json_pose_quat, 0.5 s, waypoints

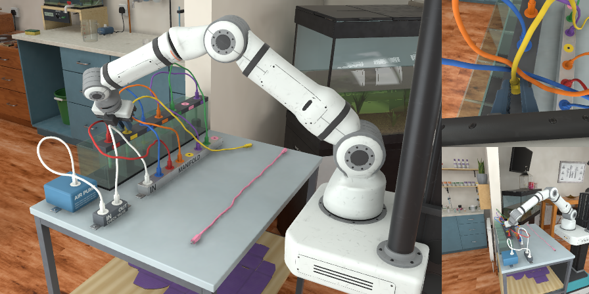R 798 47 169, 18 -62 -76, -96 -27 -1, 14. Camera -60 984 671, 44 -79 -42, -87 -50 2
{"arm": {"position": [0.798, 0.047, 0.169], "rotation": [0.205, 0.747, -0.570, 0.275], "gripper": 0.014}}

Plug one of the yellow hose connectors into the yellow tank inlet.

{"arm": {"position": [0.797, 0.046, 0.157], "rotation": [0.206, 0.747, -0.570, 0.273], "gripper": 0.000}}
